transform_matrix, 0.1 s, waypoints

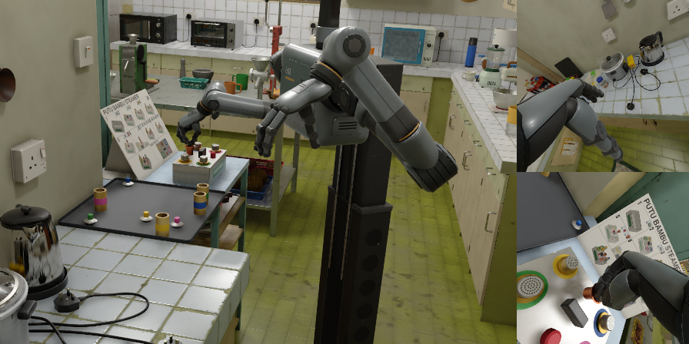R 260 -621 136, -12 -23 -96, 95 -32 -4, 2, tips 17 36 123, 24 47 122, 6 61 126, -14 43 56. L 381 471 458, 0 0 -100, -100 0 0, 96, tips 17 13 122, 29 -106 123, 6 -107 125, -18 -107 121. Base. Camera 879 1476 791, -38 -87 -33, -92 38 5
right matrix: 0.301 0.946 -0.125 0.260 0.917 -0.323 -0.233 -0.621 -0.261 -0.044 -0.964 0.136; gripper: 0.002; thumb: 0.017 0.036 0.123; index: 0.024 0.047 0.122; middle: 0.006 0.061 0.126; ring: -0.014 0.043 0.056
left matrix: 0.000 -1.000 0.000 0.381 -1.000 0.000 0.000 0.471 0.000 0.000 -1.000 0.458; gripper: 0.096; thumb: 0.017 0.013 0.122; index: 0.029 -0.106 0.123; middle: 0.006 -0.107 0.125; ring: -0.018 -0.107 0.121
base: 0.000 0.000 0.000

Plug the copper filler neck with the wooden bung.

right matrix: 0.300 0.945 -0.130 0.259 0.918 -0.323 -0.232 -0.621 -0.261 -0.050 -0.964 0.136; gripper: 0.006; thumb: 0.017 0.035 0.122; index: 0.024 0.050 0.122; middle: 0.006 0.064 0.125; ring: -0.013 0.042 0.057
left matrix: 0.000 -1.000 0.000 0.381 -1.000 0.000 0.000 0.472 0.000 0.000 -1.000 0.457
